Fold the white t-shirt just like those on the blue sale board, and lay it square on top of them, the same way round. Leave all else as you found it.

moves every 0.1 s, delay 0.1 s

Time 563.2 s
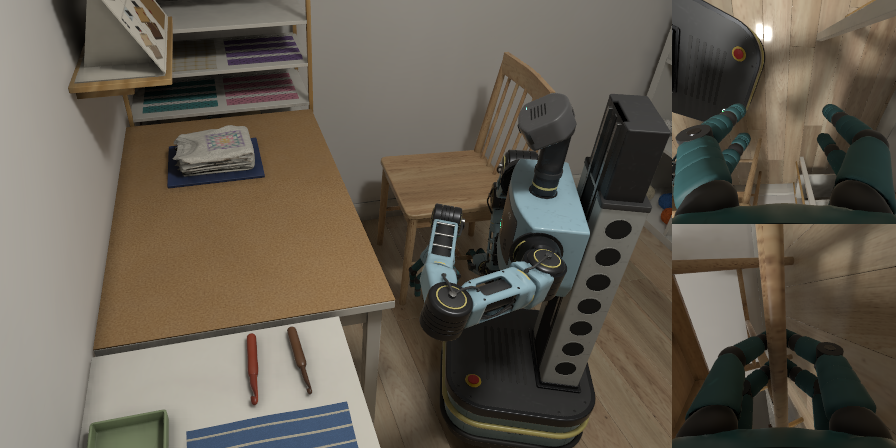C537 R631862677487538592505592462000t518490633i519499629m481500628r481491632e639767645 L561759526495600499404495474079t519548631i519452631m481453631r481547631e554707451

B497508500
B497509500
B496510500
B496510500
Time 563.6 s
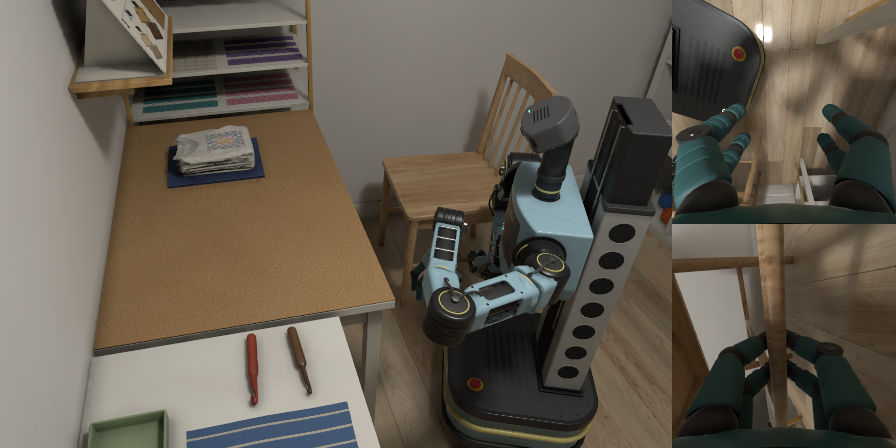C537 R632862673487538592505592462000t518490633i519499629m481500628r481491632e639767641 L562759522495600499404495474079t519548631i519452631m481453631r481547631e555707447

B496510500
B496510500
B496511500
B496511500
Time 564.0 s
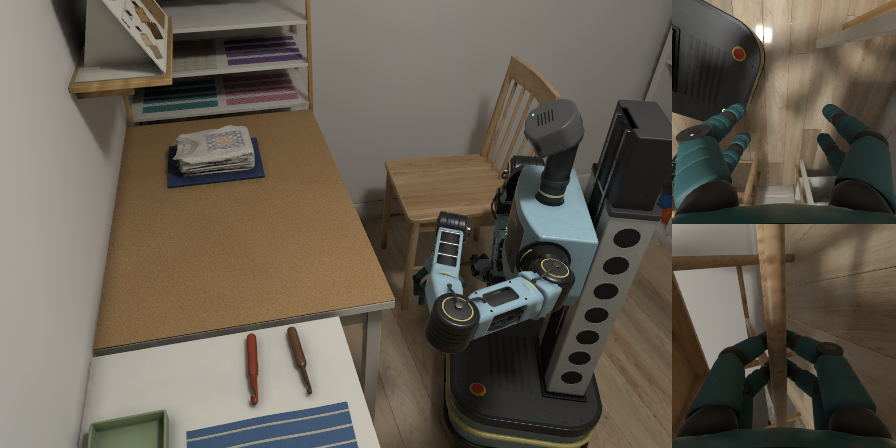C537 R633862668488538592505592462000t518490633i519499629m481500628r481491632e641767637 L563759518495600499404495474079t519548631i519452631m481453631r481547631e556707443

B495512500
B495512500
B495513500
B495513500
